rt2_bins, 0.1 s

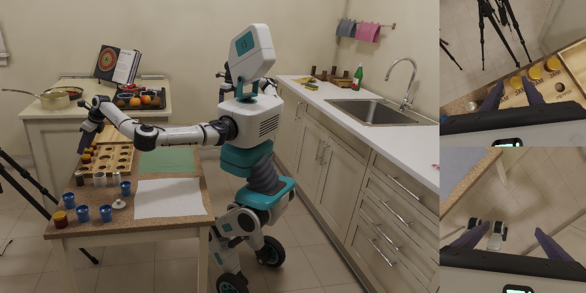R 362 -250 140, 0 0 -100, 0 -100 0, 128. L 553 583 100, 39 23 -89, 51 -86 0, 52. Base. Camera -699 1171 744, 56 -71 -44, -77 -63 4

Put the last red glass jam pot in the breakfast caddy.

0 128 128 128 128 128 128 0 119 136 130 128 129 132 151 128 128 128
